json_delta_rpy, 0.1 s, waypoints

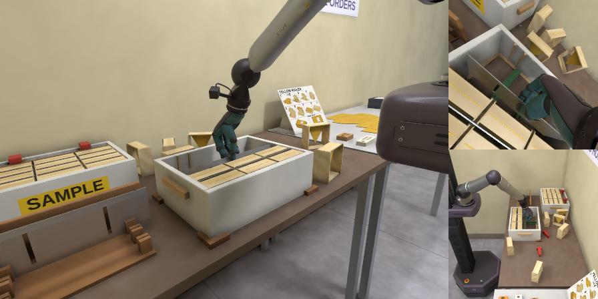R 557 53 894, -33 3 -94, 94 14 -33, 3, tips 15 37 124, 20 56 126, 3 54 124, -13 52 122, -28 52 109. Base. Camera 20 496 1145, 75 -59 -31, -63 -78 -5

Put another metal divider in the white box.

{"arm": {"position": {"x": -2.8, "y": -0.9, "z": 2.7}, "rotation": {"roll": 0.1, "pitch": 0.5, "yaw": 0.1}, "grip": 0.19, "thumb": {"thumb_x": 0.1, "thumb_y": -9.8, "thumb_z": 0.1}, "index": {"index_x": 0.2, "index_y": 12.6, "index_z": 0.1}, "middle": {"middle_x": 0.2, "middle_y": 9.4, "middle_z": 1.0}, "ring": {"ring_x": 0.1, "ring_y": 15.6, "ring_z": 0.7}, "little": {"little_x": -0.8, "little_y": 16.0, "little_z": 1.0}}, "base": {"forward": 0.1, "left": -0.1, "turn_left": 0.0}}
